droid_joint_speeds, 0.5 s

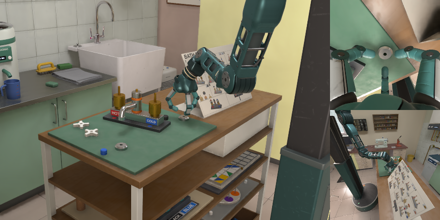R joints 28 14 85 32 -76 124, 480 -149 42, 0 0 -100, -90 -44 0, 49, tips 0 -33 136, 28 16 137, -28 16 137. Torso joints 833. Base. Camera -417 900 568, 65 -68 -35, -71 -70 4

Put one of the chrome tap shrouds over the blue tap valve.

[0.01, 0.00, -0.17, 0.04, 0.12, -0.11, 0.67, 0.000, 0.000, 0.000, 0.000, 0.000, 0.000, 0.000, 0.000, 0.000, 0.000, 0.000, 0.000, 0.000]
